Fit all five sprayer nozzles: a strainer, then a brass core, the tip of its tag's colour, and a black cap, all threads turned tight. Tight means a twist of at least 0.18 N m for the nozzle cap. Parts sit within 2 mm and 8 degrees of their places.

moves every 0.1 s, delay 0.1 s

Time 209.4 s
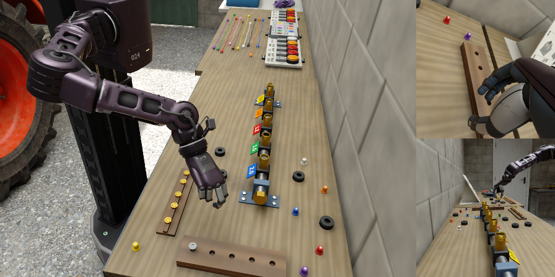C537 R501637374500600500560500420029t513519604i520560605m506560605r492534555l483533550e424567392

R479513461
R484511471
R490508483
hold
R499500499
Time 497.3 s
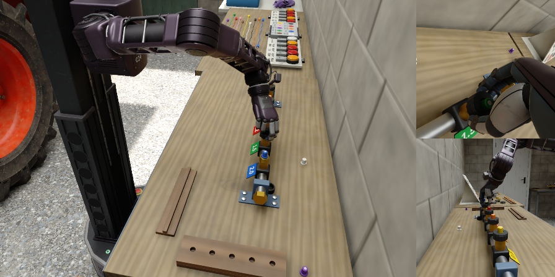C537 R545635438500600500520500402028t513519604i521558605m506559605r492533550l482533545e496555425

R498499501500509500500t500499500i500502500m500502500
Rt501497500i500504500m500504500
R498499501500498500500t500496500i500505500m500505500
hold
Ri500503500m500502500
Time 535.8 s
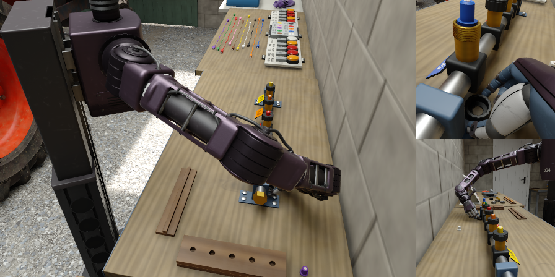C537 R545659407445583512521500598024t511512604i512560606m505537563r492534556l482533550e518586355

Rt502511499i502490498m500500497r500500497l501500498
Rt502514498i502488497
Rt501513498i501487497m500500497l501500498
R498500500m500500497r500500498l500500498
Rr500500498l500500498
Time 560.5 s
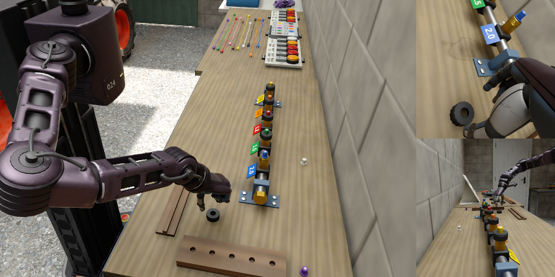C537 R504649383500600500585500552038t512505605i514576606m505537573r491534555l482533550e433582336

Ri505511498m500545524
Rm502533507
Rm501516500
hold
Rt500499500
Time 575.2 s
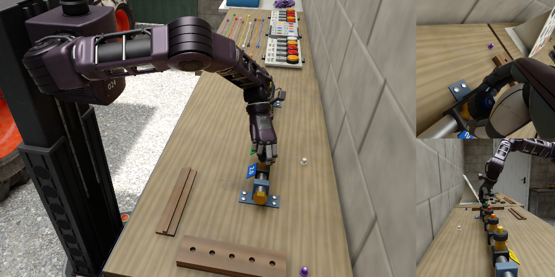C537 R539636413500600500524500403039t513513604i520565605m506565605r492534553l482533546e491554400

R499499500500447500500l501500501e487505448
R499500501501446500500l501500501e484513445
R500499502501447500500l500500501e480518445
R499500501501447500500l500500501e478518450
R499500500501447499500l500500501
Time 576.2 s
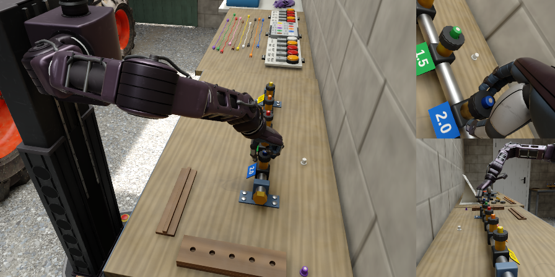C537 R539636413499600499590501543039t513513604i520565605m506565605r492534555l482533549e476558363

R500500500500477499500t500505500i500495500m500495500
R499499500500486500500
R499499501500493500500i500495500m500495500
Rt500503500i500495500m500495500
R499500502500505500500t500498500i500500499m500495500
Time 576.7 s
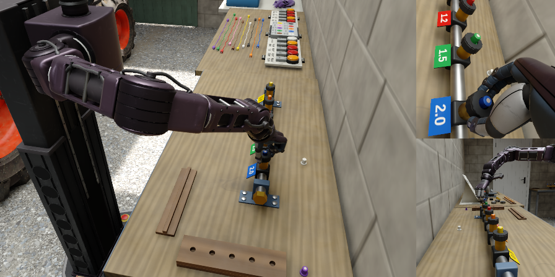C537 R539635413500600500572500570031t513517604i520561605m506561605r492534555l482533549e474565360

R499500501499517500500t500499500i500499500m500499500e502484505
R498500501499526500500t501505500i500498500m500498499e501489503
R498500501500532500500t501509499i499495500m500496498r500500498l501500498e498508496
R498500501500541500500t501505500i500497500m500497499
R500500500500550500500t501505499i500497499m499495498r500500497
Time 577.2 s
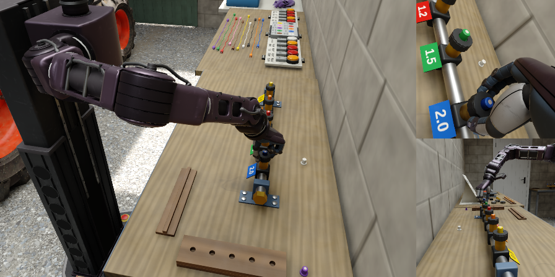C537 R539636413499600499588501547029t512518604i520559606m506560606r492534555l482533549e475563361

R500499500500555499500i500496499m499494498l500500498
R500499501500556499500t500507499i499495499m499493498r500500498e519509526
R499500501500556499500t500508498i499495499r500500498l500500498e524492538
R499500501499556500500t500506499i499496499m500495499r500500498l500501498e526475550
R499499501499556500500t500508498r500500498e524467559
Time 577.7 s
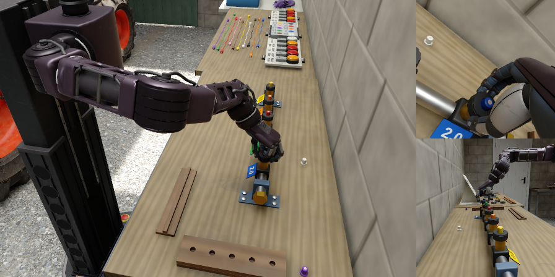C537 R539636413500600501591501460028t513518604i520558605m505559605r492534551l482533546e482567369

R499499501499556500500t500506499r500500498l500501498e520472563
R498499500499556500500r500501498e514480561
R499499500499552500500t500505499i499498499m500496499e510491556
R499499501500532500500t500502500i500499500m500499500r500500501l500500501
R498499501500507500500t500499500i500502500m500502500e501496512
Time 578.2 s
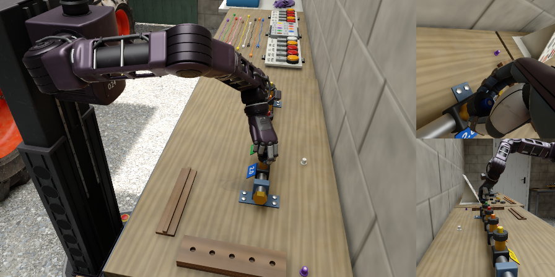C537 R539636413500600500521500402029t513518604i520558605m505559605r492534548l482534544e491556398

R498499500500477500500t501497500i500503500m500503500
R498499500500455500500t500496500i500505500m500504500e492483474
R498500501501444501500i500504500m500504500e489496452
R499500502501441501500t500499500i500503500m500503500r500500501l500500501e486510440
R500500501501441500500i500502500r500500502l501499502e481522434
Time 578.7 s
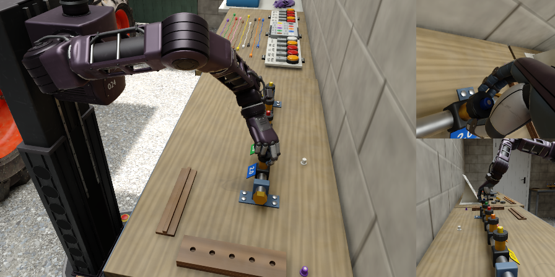C537 R539636413499600500557500418037t513514604i520563605m506564606r492534550l482534545e489552392

R500499501501441499500l500499503
R499499501501441499500r500500502l500499503e476516450
R499499501500443499500l500499503
R499499500500452499500r500500502
R500499500500462500500
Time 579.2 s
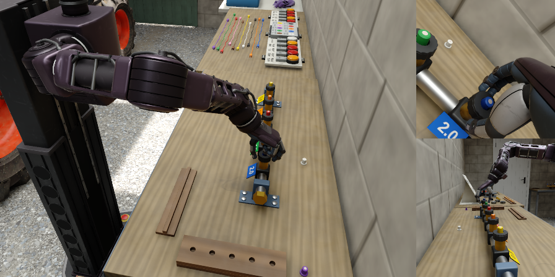C537 R539636413499600499600501503039t513514604i520565605m506565606r492534552l482533548e478559366

R499500501501469501500r500500502l500500501
R500500501501471500500
R501499501500473499500e498502497
R501498501500475499500
R499499501500475500500e493541481
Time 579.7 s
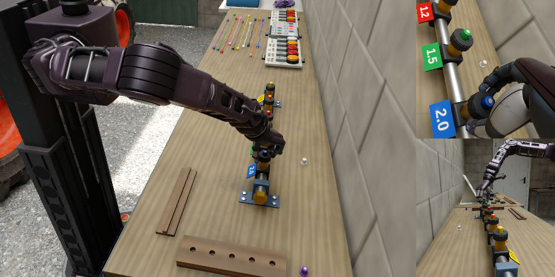C537 R539636413500600500582500557039t513514604i520565605m506565606r492534555l482533550e477555365

R499499500500475500500r500500501
R499500500500478500500t500505500i500495500m500494499e497535492
R499500502500486500500
R499500502500493500500m500494500
R499499501500497499500t500504500i500496500m500495500
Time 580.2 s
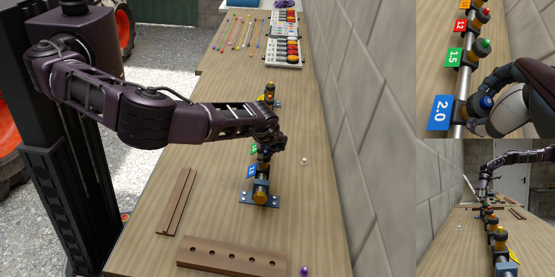C537 R539636413500600500557500582032t513517604i520562605m506561605r492534556l482533550e474571360

R499499501500502499500t500499500i500496500m500501500
R499500501499513500500i500498500e499484500
R499500501499524500500t500504499m500497499r500500499
R499500501499529500500t500510498i499497499m500494499r500500498l501500498
R499499501500530500500t500506499i499498499m500495499r500500497e503472508
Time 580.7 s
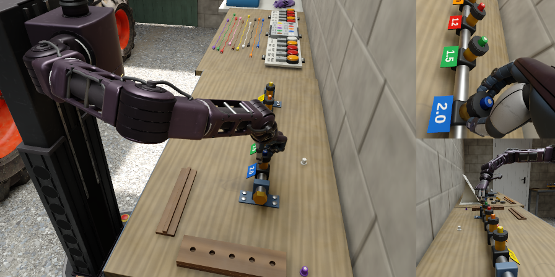C537 R539636413500600499567501574031t513517604i521560605m506560605r492534556l482533550e475566360

R498500501500531501500t501506499i499497499e501493502
R499500501501532500500t502507499i499496499m499495499r500500498l500500498e498512495
R499499501500534499500t503508498i499495499r500500498l500500498
R499499501500541499500t503510498m500494498r500500498
R500499502500551500500t502511498i499494499m500493498r500500498l501501498
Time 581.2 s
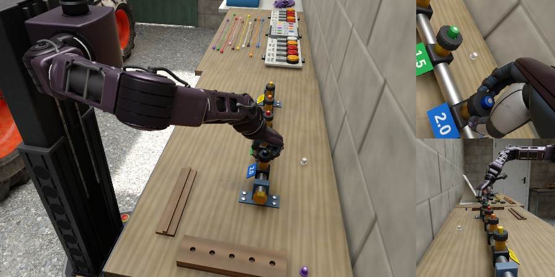C537 R539636413500600500595501530028t512519604i520560605m505559605r492534552l482533547e475563361

R500499502500558500500t501510498r499500498e521507529
R499499502500561500500r499500498l500500498e526494542
R499500502499562500500t501511498m500494498r500500498l500500498e527479554
R499500501499561500500e524474561
R499499501499562500500e520477566
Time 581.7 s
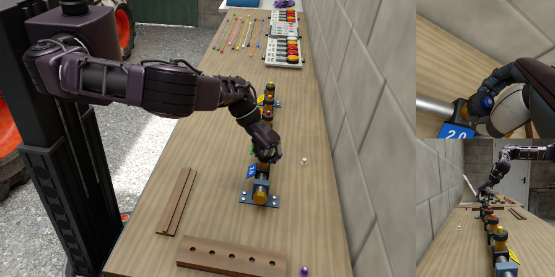C537 R539636413500600501580501440028t512519604i520559605m505559605r492533549l482533544e485563376

R499499500499562501500r500501499e515484567
R499499501499546501500t501505499i500498499m500497499e508490552
R499498502499521500500t500501500i500501500m500501500r500500501
R499499501500489500500t500498500i500503500m500503500r500499501
R499499500500463500500t501496500i500504500m500504500
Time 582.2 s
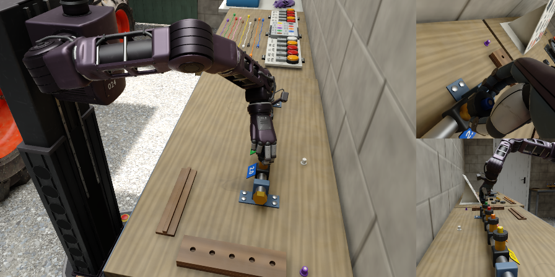C537 R539636413500600500511500401029t511518604i520560605m505559605r492534548l483533544e491556401

R498499501500447501500t500496500i500504500e491490462
R498500502500442501500e487502445
R499500501501442500500t500499500m500502500r500500502l500500502e483515437
R500500500501441500500m500502500r500500503l500499503e478520437
R499499501501441500500t501500500i500501500l500499505e476519445
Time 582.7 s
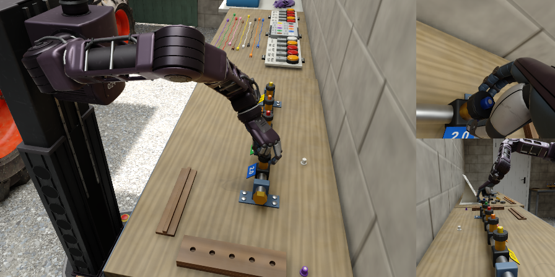C537 R539636413499600499580500440038t512514604i520564605m505563605r492533549l482533544e486554382

R499499501501442500500r499501504
R499499501501448499500
R500500501501459499500r500501503
R500500501500467500500r500500502l500500501
R499500501500470501500
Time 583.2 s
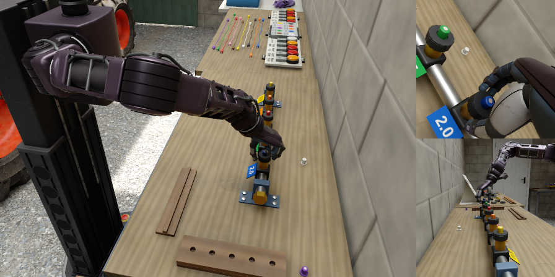C537 R539636413500600500596500527039t513514604i520565605m505565605r492534554l482532549e477558364

R500499501500472500500e500494502
R501498501500475499500
R500499501500476499500e493536481
R499500500500475500500
R499500500500476500500t500503500i500497500m500496500e495543488
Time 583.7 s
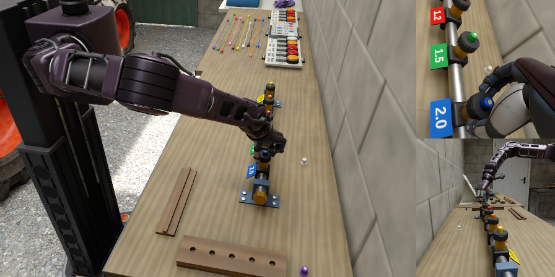C537 R539636413500600499575500567039t513514604i520565605m505565605r492534555l482532550e476560363

R499499501500482500500t500505500i500496500m500495500
R499500501500490500500i500496500m500495500
R499499501500495500500t500504500i500496500m500495500
R499499502500497500500t500504500i500496500m500499500
Rt500499500i500496500
